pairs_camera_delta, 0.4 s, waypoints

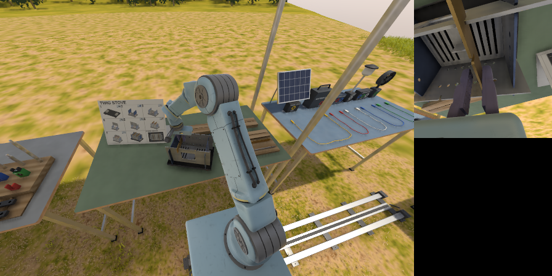R -152 5 784, 5 69 72, -99 -8 14, 16. Base. Camera 742, 0 -69 -72

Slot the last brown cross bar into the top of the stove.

position x=-2 y=+0 z=+0 rotation rx=-0.1 ry=+0.0 rz=+0.1 | base forward=+0 left=+0 turn_left=+0.0
